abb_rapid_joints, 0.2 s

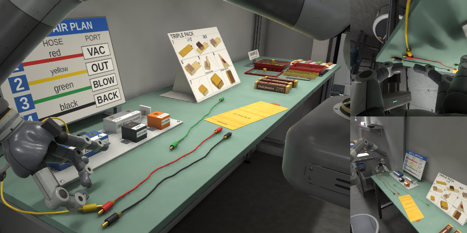R joints -46 63 -18 71 -29 107 46, 493 252 49, -44 -49 -75, 65 -75 11, 22, tips 0 -24 158, 30 125 157, 0 22 160, -30 123 159. Torso joints 802. Camera 14 598 406, 57 -75 -34, -79 -61 1
MoveAbsJ [-45.5,62.6,-18.2,70.9,-29.0,106.9,46.5], vmax, fine, tool0;
g_MoveTo 22.1;
Set_thumb [0.0,-23.9,158.0];
Set_index [30.3,124.8,156.8];
Set_middle [0.0,21.5,159.6];
Set_ring [-30.3,122.7,158.8];
Set_torso [802.3];

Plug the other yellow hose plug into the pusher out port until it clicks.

MoveAbsJ [-45.4,64.2,-18.2,70.2,-28.3,105.5,47.5], vmax, fine, tool0;
g_MoveTo 22.3;
Set_thumb [0.0,-23.8,158.0];
Set_index [30.3,124.8,156.7];
Set_middle [0.0,21.3,159.6];
Set_ring [-30.3,124.8,156.8];
